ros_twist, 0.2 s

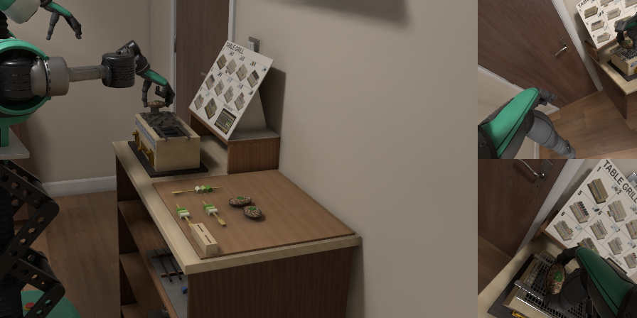R 580 112 992, -2 0 -100, 99 -16 -1, 63, tips 16 7 125, 24 85 126, 6 85 125, -10 43 56, -22 42 51. L 364 498 1188, 0 0 -100, -100 0 0, 96, tips 15 12 123, 21 -106 124, 4 -106 125, -13 -107 122, -28 -104 102. Base. Camera -257 -1741 1525, 51 79 -34, 85 -53 5

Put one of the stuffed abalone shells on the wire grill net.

right_twist: {linear: {x: 0.006, y: 0.025, z: -0.009}, angular: {x: 0.00, y: 0.00, z: 0.00}}
right_gripper: {position: 0.048}
right_thumb: {thumb_x: 0.000, thumb_y: 0.000, thumb_z: 0.000}
right_index: {index_x: 0.000, index_y: 0.000, index_z: 0.000}
right_middle: {middle_x: 0.000, middle_y: 0.000, middle_z: 0.000}
right_ring: {ring_x: 0.000, ring_y: 0.000, ring_z: 0.000}
right_little: {little_x: 0.000, little_y: 0.000, little_z: 0.000}
left_twist: {linear: {x: 0.000, y: 0.000, z: 0.000}, angular: {x: 0.00, y: 0.00, z: 0.00}}
left_gripper: {position: 0.096}
left_thumb: {thumb_x: 0.000, thumb_y: 0.000, thumb_z: 0.000}
left_index: {index_x: 0.000, index_y: 0.000, index_z: 0.000}
left_middle: {middle_x: 0.000, middle_y: 0.000, middle_z: 0.000}
left_ring: {ring_x: 0.000, ring_y: 0.000, ring_z: 0.000}
left_little: {little_x: 0.000, little_y: 0.000, little_z: 0.000}
cmd_vel: {linear: {x: 0.000, y: 0.000}, angular: {z: 0.00}}
